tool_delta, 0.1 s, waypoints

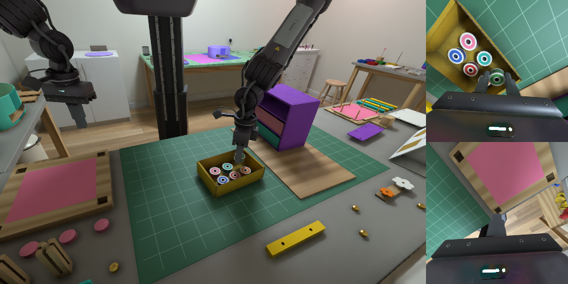R -375 294 506, 0 100 0, -100 0 6, 0. L 109 404 523, -1 100 0, 27 1 96, 34. Base. Camera 455, 3 56 83, 100 -5 0

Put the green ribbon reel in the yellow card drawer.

R500500500502500500500 L500500528500500500496 B500500500
